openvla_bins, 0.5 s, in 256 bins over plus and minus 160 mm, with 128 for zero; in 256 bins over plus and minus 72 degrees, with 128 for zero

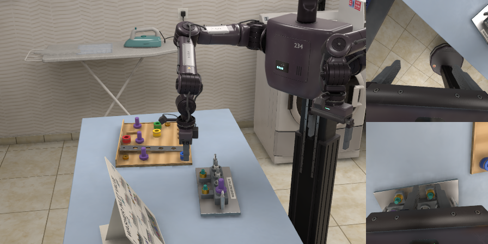R 13 125 1819, 2 91 42, 5 -42 91, 32. L 444 50 1469, 2 91 42, -67 -30 68, 110. Base. Camera 1861, -2 -91 -42

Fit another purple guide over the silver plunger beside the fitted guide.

63 108 197 128 128 128 74 128 128 128 128 128 128 255 128 128 128
